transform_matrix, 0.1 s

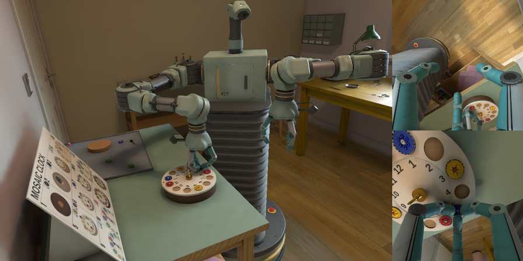R 443 -98 841, 0 0 -100, -92 40 0, 12, tips 0 -14 132, 12 7 132, -12 7 132. L 409 189 948, 0 0 -100, 90 44 0, 80, tips 0 48 147, 42 -24 147, -41 -24 146. Base. Camera 1308 113 1368, -89 -22 -39, -21 97 -6
right matrix: -0.399 -0.917 -0.001 0.443 -0.917 0.399 0.003 -0.098 -0.002 0.002 -1.000 0.841; gripper: 0.012; thumb: 0.000 -0.014 0.132; index: 0.012 0.007 0.132; middle: -0.012 0.007 0.132
left matrix: -0.441 0.897 -0.001 0.409 0.897 0.441 -0.004 0.189 -0.003 -0.003 -1.000 0.948; gripper: 0.080; thumb: 0.000 0.048 0.147; index: 0.042 -0.024 0.147; middle: -0.041 -0.024 0.146
base: 0.000 0.000 0.000

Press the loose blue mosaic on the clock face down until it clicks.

right matrix: -0.398 -0.917 -0.006 0.442 -0.917 0.398 0.001 -0.098 0.001 0.006 -1.000 0.829; gripper: 0.013; thumb: 0.000 -0.015 0.133; middle: -0.013 0.007 0.132
left matrix: -0.441 0.897 -0.002 0.410 0.897 0.441 -0.003 0.189 -0.001 -0.003 -1.000 0.947; thumb: 0.000 0.048 0.146; index: 0.041 -0.024 0.147; middle: -0.041 -0.023 0.146
